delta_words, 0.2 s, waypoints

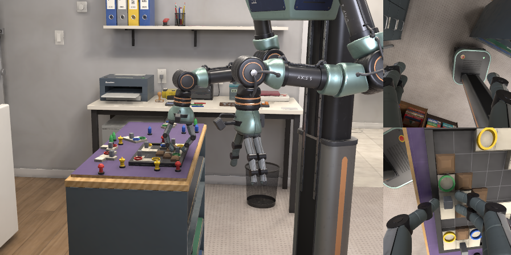R -44 416 1599, -9 100 -1, -99 -9 8, 24, tips 0 -21 146, 12 20 147, -12 21 147. L 131 336 1087, 0 100 0, -30 0 96, 126, tips 0 75 145, 12 -74 147, -12 -74 147. Base. Camera 464, 0 21 98, 100 -1 0

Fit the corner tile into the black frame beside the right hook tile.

R up 1 open 2t500499500i500500500m500501500 L right 0 B500500500
